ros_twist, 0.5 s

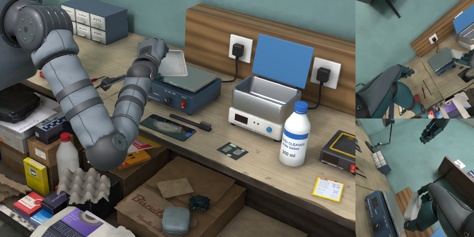R 448 -171 186, 77 12 -63, 46 59 67, 50, tips 15 2 125, 14 90 125, 6 45 63, -10 43 56, -22 42 51. L 381 36 367, 0 0 -100, -100 0 0, 96, tips 15 12 123, 21 -106 124, 4 -106 125, -13 -107 122, -28 -104 102. Camera -532 -940 746, 70 50 -51, 59 -81 3

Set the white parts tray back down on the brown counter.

right_twist: {linear: {x: -0.034, y: 0.096, z: -0.064}, angular: {x: -0.65, y: 0.03, z: 0.30}}
right_gripper: {position: 0.035}
right_thumb: {thumb_x: 0.000, thumb_y: 0.000, thumb_z: 0.000}
right_index: {index_x: 0.000, index_y: 0.000, index_z: 0.000}
right_middle: {middle_x: 0.000, middle_y: 0.000, middle_z: 0.000}
right_ring: {ring_x: 0.000, ring_y: 0.000, ring_z: 0.000}
right_little: {little_x: 0.000, little_y: 0.000, little_z: 0.000}
left_twist: {linear: {x: 0.000, y: 0.000, z: 0.000}, angular: {x: 0.00, y: 0.00, z: 0.00}}
left_gripper: {position: 0.096}
left_thumb: {thumb_x: 0.000, thumb_y: 0.000, thumb_z: 0.000}
left_index: {index_x: 0.000, index_y: 0.000, index_z: 0.000}
left_middle: {middle_x: 0.000, middle_y: 0.000, middle_z: 0.000}
left_ring: {ring_x: 0.000, ring_y: 0.000, ring_z: 0.000}
left_little: {little_x: 0.000, little_y: 0.000, little_z: 0.000}
